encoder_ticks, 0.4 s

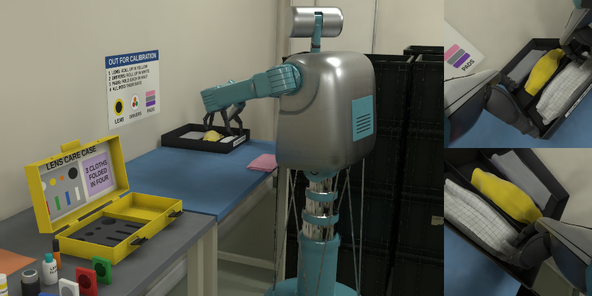R joints 69 20 -55 45 54 -75 2, 610 -241 862, -39 -11 -91, 88 25 -41, 19, tips 15 30 124, 21 63 125, 4 64 125. L joints 78 8 -84 82 36 -78 82, 564 -31 934, 0 -10 -99, -100 -7 0, 96, tips 16 10 124, 21 -101 126, 4 -104 126. Torso joints 326. Base. Camera -919 1759 1462, 61 -75 -26, -77 -63 1
2836,2275,1424,2558,2668,1191,2067,19,15,30,124,21,63,125,4,64,125,2933,2140,1097,2975,2459,1165,2979,96,16,10,124,21,-101,126,4,-104,126,326,0,0,2048

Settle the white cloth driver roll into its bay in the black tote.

2827,2283,1424,2578,2663,1196,2077,19,15,30,124,21,64,125,4,65,125,2933,2140,1097,2975,2459,1164,2979,96,16,10,124,21,-104,125,4,-105,126,326,0,0,2048
